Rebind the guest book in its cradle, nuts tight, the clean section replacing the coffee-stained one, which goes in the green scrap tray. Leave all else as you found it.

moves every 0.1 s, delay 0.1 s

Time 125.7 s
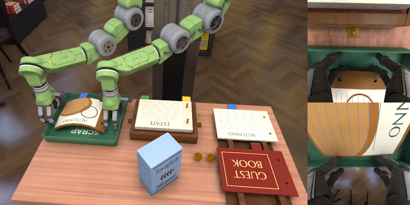C544 R388686424503600500492500400080t518452646i518548646m482548647r482452647e444625476 L455686418497600500491500400080t518548647i518452647m482452647r482548647e522611460

R501506500500500503500 L500505500500500498500
R501504500t501497501i500503501m500503500r500497500 L501504500t500504500i500497500m500496499r500503499
Rt501490501i500508500m500509500r500492500 Lt500509500i500491500m500489500r500510500
Rt501482500i500513500m500514500r500486500 L502500501t500514500i500486500m500481499r500518500
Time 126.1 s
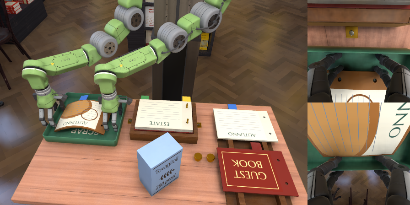C544 R388688424500600500492500400083t519451647i518550647m482549647r482451647e445627477 L455689418500600501491500400083t518549647i518451647m482451646r482549646e519610458

Rt500478499i500517500m500517500r500483500 L502499501499500500500t500517500i500482500m500475498r500525499
Rt500475496i500519500m500518500r500482500 Lt500516500i500482499m500471495r500528495
Rt500480494i500518497m500518497r500483497 Lt500514498i500483497m500472491r500523494
Lt500511498m500480492r500507498
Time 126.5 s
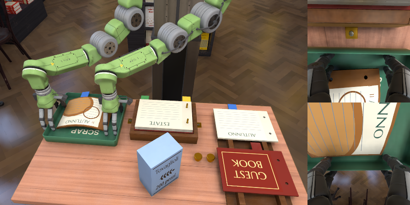C544 R388688424500600500492500400126t519423645i518570647m482570647r482430647e445627477 L455689418500600500490500400123t518569647i518430647m482421644r482578644e520610459

Rt500496497i500506498m500506498r500494498 L501499501t500508498r500498501
Rt500501500 Lt500504499m500498499r500494503
Rt500505502i500501500 Lm500504502r500496501
Rt501506503 Lt500499500m500507504
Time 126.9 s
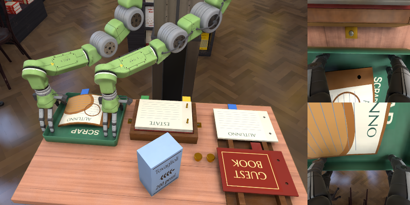C544 R388688424500600500492500400126t518417642i518579644m482578644r482422644e445627477 L455689417500600500490500400126t518579645i518422644m482408638r482580644e519610459

Rt501506503 Lm500508504r500499500
Rt501504502 Lm500508504
Rt501503501 Lm500508503
R501499501 Lm500507503
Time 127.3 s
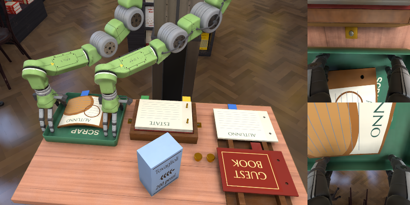C544 R388688424500600500492500400126t518424645i518579644m482578644r482422644e445627477 L455689418500600500490500400126t518578645i518422644m482417643r482578644e519610459

L502499501m500505502
Lm500504501
R501498501t500499500 L502498501
R500498501
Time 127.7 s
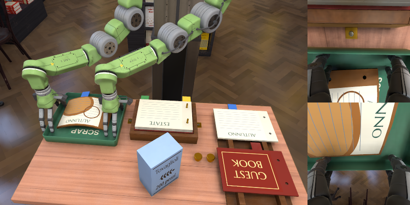C544 R388688424500600500492500400126t519425645i518579644m482578644r482422644e445627477 L456689417500600500490500400126t518578645i518422644m482424645r482578644e520610459

R500497501 L502497501m500499500
R501497501
R501496501 L501496501m500498500
R501495501 L501495501
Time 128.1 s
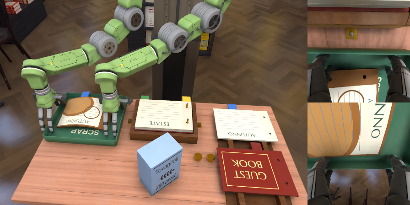C544 R387688424500600500492500400126t518424645i518579644m482578644r482422644e445627476 L456688417500600500490500400126t518578645i518422644m482423645r482578644e520610459

R501495501t501501500 L501495501
R502495501 L501495501
R502496501 L501496501
Lm500499499
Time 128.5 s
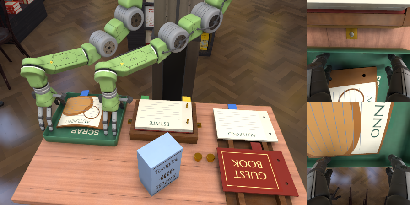C544 R387686424500600500492500400126t519425645i518579644m482578644r482422644e445626476 L456686417500600500490500400126t518578645i518422644m482422645r482578644e520610459

Rt500500501
hold
R501499501t500501501
R501500499 L501498499500499498500
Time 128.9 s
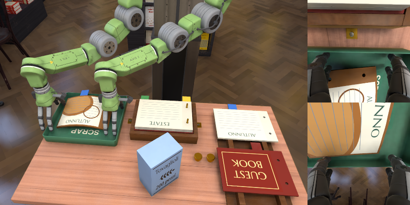C544 R387686424500600500492500400126t518425646i518579644m482578644r482422644e445626476 L456686417500600500490500400126t518578645i518422644m482422644r482578644e520610459

R501501496t501500499 L500496496500499496500
R500502494 L499492494500500494500
R500503492t501498499 L500489493499500492500
R500504493 L500488494499500492500
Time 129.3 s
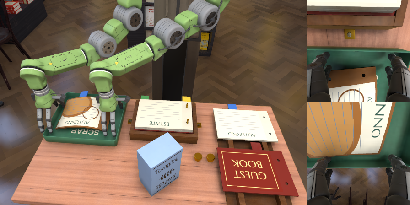C544 R387687422500600500492500400126t518425645i518579644m482578644r482422644e444626475 L455684415507600500490500400126t518578645i518422644m482422644r482578644e516605456

R500503495e497498496 L502488496499500493500e482476491
Re498496497 L506489498499499495500m500500501e493489496
R502499501 L509493501500499497500e502503500
Rt500501500 L512496501e507514502
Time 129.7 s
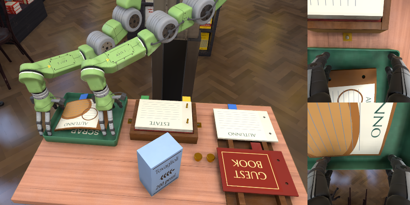C544 R386689419500600500492500400126t519424645i518579644m482578644r482422645e443625473 L456680413516599498491500400126t518578645i518422644m482421644r482578644e509596453

R502498501t500504502i500497502m500496502r500504502 L514498501t500496502i500501501m500505502r500497502e510521504
R502494500t500509501i500491502m500491502r500509502e498498498 L514496501t500490502i500507502m500510502r500491502e513518504
R502489501t500511501i500487502m500487502r500513502 L513493501500500502500t500488502i500511502m500515502r500487502
R502479502t500508500i500488501r500511501 L511486502500500505500i500511502r500489501
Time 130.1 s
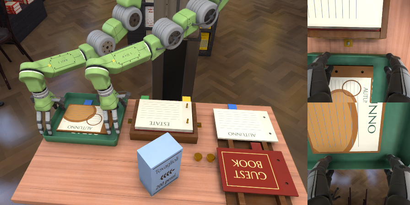C544 R387687419500600500492500400126t519430647i518573646m482573646r482428646e443624473 L461679412516599499491500400126t518572647i518426646m482428647r482573646e514604455

R502471504500500499500t500505500i500489500m500489500r500511500 L510480504500500508500i500510501m500511500r500489500
R502464506500500497500t500506500i500488500m500489500r500511500 L508475506501500510500t500496500i500512500m500510500r500488500
R501460508500500495500t500506500i500488500m500489500r500511500 L507473507501500510500t500493500i500511500m500510500r500488500
R501463508500500495500t500506500i500488500m500489500r500511500 L505474507501500510500t500492500i500511500m500511500r500488500
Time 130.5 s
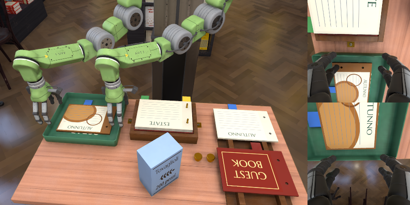C544 R388674421503600499492500400103t519439647i518558647m482558647r482442647e443621474 L464670414503600499491499400108t518564647i518440647m482443647r482558647e524612459

R501468506500500495500t500506500i500495500m500496500r500504500 L504478506502500509500t500492500i500510500m500504500r500495500
R500476505500500495500t500507500i500495500m500496500r500504500 L503484505502500507500t500493500i500505500m500504500r500495500
R500483504500500496500t500508500m500497500r500503500 L503488504501500505500t500492500i500504500m500503500
R501489503t500505501i500485500m500485500r500515500 L502492503500500504500t500501500i500504500r500495500
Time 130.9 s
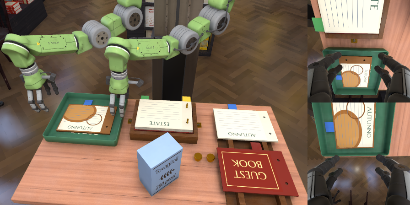C544 R387662423510600499492500400087t519447647i518550647m482551647r482449647e440614474 L465661416491600501491500400088t518554647i518450647m482450647r482550647e531614461

R501493503500500499500t500499500i500499500m500499500r500501500 L502495502t500493500i500518499m500517499r500483499
R501496502t500502500m500501500r500499500 Lt500499500i500501500m500501500r500499500
Rm500505500 Lt500493500i500506500m500506500r500495500
Lt500499499i500492500m500492500r500509500
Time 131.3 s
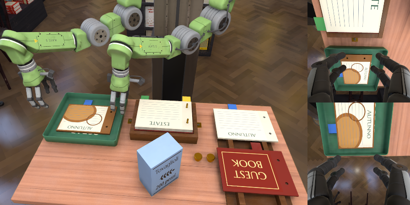C544 R388660424511599499491500400080t519450647i518546647m482547647r482453647e439611474 L465660417488599501491499400074t518549647i518459647m482458647r482541647e533615462

Lr500506500
hold
hold
L502499502
hold
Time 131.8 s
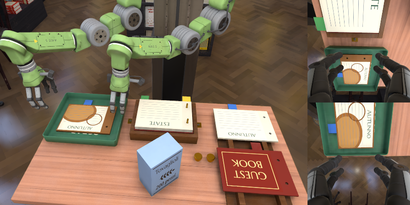C544 R387660424511599499491500400079t519452647i518548647m482548647r482452647e439611474 L465660417488599501491500400079t518548646i518453647m482452647r482548647e533614462

hold
hold
B500504500
B499516500
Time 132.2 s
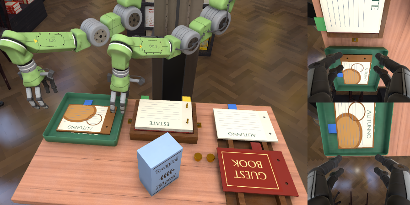C544 R388660424511599499491500400079t519452647i518548647m482548647r482452647e439611474 L465660417488599501491500400079t518548646i518453647m482452647r482548647e533615462

R503498501 B497531500
B496544500
B496551500
B496552500
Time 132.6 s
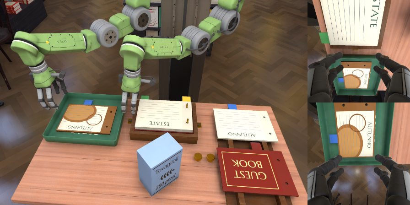C544 R402660423512599499491500400079t519452647i518548647m482548647r482452647e451611474 L479660416489599501491500400079t518548646i518453647m482452647r482548647e545615462

B497545500
B498532500
B499515500
hold
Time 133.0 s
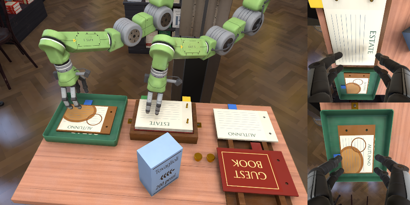C544 R422659422510599499492500400079t519452647i518548647m482548647r482452647e470611472 L500659415487599501491500400079t518548646i518453647m482452647r482548647e564614460

hold
L498500502500500500500
hold
hold
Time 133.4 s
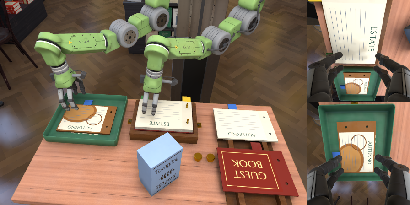C544 R418661422512599499491500400079t519452647i518548647m482548647r482452647e470611472 L496660415489599501491500400079t518548646i518453647m482452647r482548647e565615461

hold
hold
hold
hold
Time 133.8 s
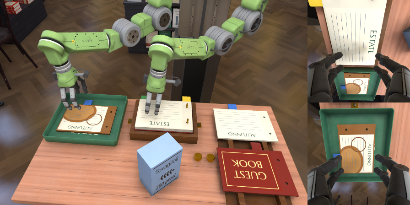C544 R421659422511599499492500400079t519452647i518548647m482548647r482452647e471611472 L498660415488599501491500400079t518548646i518453647m482452647r482548647e565615461

R509500500 L509500500
R523498499 L523499499
R539498498500500500500 L538499498
R549498498 L548499498
